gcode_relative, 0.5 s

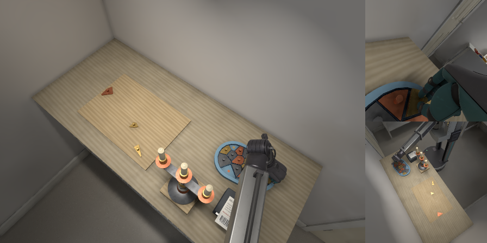R 752 225 46, 0 1 -100, 37 -93 0, 6, tips 15 35 122, 24 54 120, 6 57 123, -8 30 72, -17 31 65. Base. Camera 290 292 971, 33 36 -87, 74 -67 1

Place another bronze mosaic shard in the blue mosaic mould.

G91 G1 X0.0 Y0.3 Z-9.6 A0.0 B0.0 C0.0 S0.0
